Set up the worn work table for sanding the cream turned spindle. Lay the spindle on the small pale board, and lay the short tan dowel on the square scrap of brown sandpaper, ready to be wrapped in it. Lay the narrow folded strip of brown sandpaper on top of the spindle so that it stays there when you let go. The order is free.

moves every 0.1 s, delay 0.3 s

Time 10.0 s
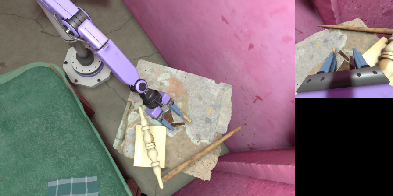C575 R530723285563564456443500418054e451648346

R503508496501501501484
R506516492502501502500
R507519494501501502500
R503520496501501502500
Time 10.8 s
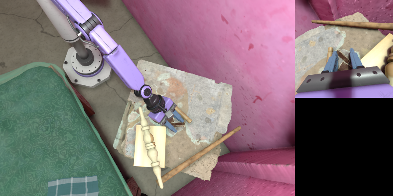C575 R532732282560567457442500419038e458653345

hold
R499501500500500500483
hold
hold
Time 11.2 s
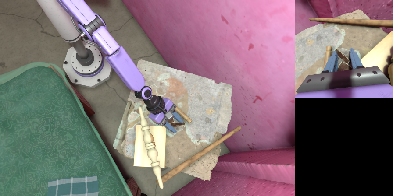C575 R532734282560567457441500419038e460656347

hold
hold
hold
R500501500500500500490
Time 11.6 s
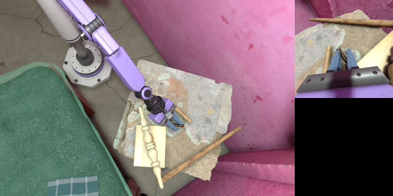C575 R532734282560567457442500419022e460656346

hold
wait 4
R501492499
R502480498
R500467497
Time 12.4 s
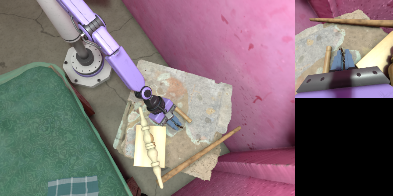C575 R532734282560567457442500419012e460656347

R495460496500499500500
R484462489500497500500
R473470482500494500500
R464482476500493500500
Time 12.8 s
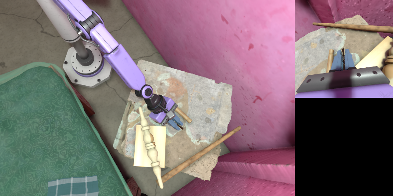C575 R533726281560567457442500419012e459648344

R461493474500492500500
R462499473500492500500
R466502475500493500500
R475505481500494500500
